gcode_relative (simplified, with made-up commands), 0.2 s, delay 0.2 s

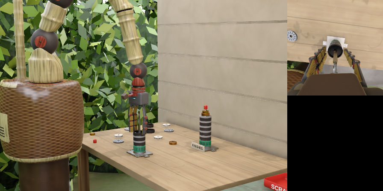R 377 -273 122, -1 0 -100, 14 -99 0, 67. Base. Camera -653 -1913 581, 54 83 -15, 84 -54 -1

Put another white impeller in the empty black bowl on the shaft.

G91 G1 X0.5 Y-0.2 Z24.2
